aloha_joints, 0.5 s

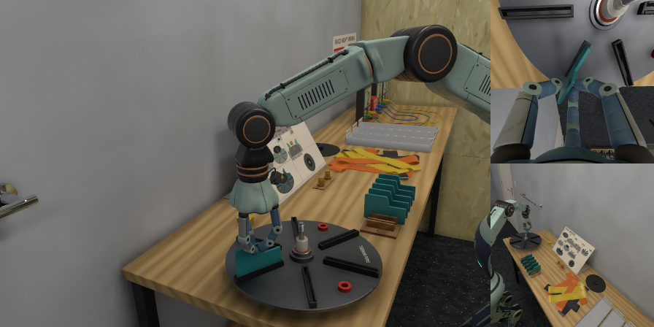R joints -35 48 58 -6 67 -102, 524 369 107, 2 -1 -100, -76 65 -2, 8, tips 0 -15 146, 9 6 145, -8 6 146. Torso joints 272. Base. Camera 269 1003 529, 36 -87 -34, -93 -37 -6
[-0.612, 0.832, 1.014, -0.102, 1.173, -1.787, 0.06, 0.000, -0.015, 0.146, 0.009, 0.006, 0.145, -0.008, 0.006, 0.146, 0.272, 0.000, 0.000, 0.000]

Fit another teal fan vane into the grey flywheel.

[-0.600, 0.753, 1.046, -0.099, 1.218, -1.770, 0.15, 0.000, -0.018, 0.146, 0.016, 0.009, 0.146, -0.016, 0.009, 0.146, 0.272, 0.000, 0.000, 0.000]
